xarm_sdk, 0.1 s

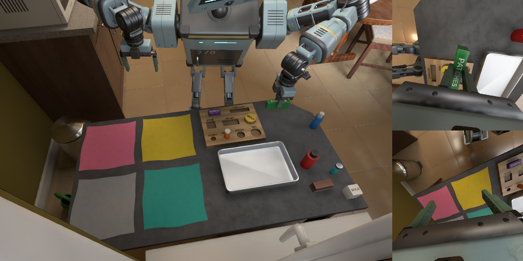R 370 -320 312, 0 0 -100, 0 100 0, 110. L 428 271 179, 0 0 -100, 100 7 0, 21. Base. Camera 1123 -57 925, -58 -3 -81, -4 100 -1
right.set_servo_cartesian([369.6, -319.6, 312.4, -180.0, -0.1, 180.0])
right.set_gripper_position(850)
left.set_servo_cartesian([427.7, 271.4, 178.7, -179.8, 0.2, 94.2])
left.set_gripper_position(166)
base.move(0.0, 0.0, 0.0)

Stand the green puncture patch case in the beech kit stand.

right.set_servo_cartesian([369.4, -319.4, 312.2, -180.0, -0.1, 180.0])
left.set_servo_cartesian([414.4, 242.6, 163.7, -179.7, 0.7, 95.7])
left.set_gripper_position(144)
base.move(0.2, 0.1, 0.0)
